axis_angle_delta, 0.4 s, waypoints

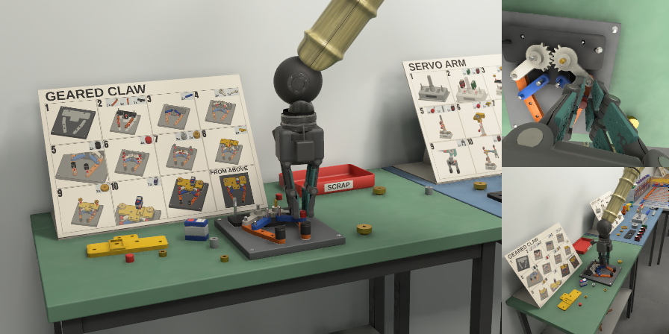R 769 -124 809, -1 1 -100, -67 -74 0, 13. Base. Camera 55 869 1188, 62 -74 -24, -77 -63 -4

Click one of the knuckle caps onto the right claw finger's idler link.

position: 0.0 0.0 0.0; rotation: -0.66 -0.02 0.75 0.7; gripper: 2.8
base: 0.0 0.0 0.0
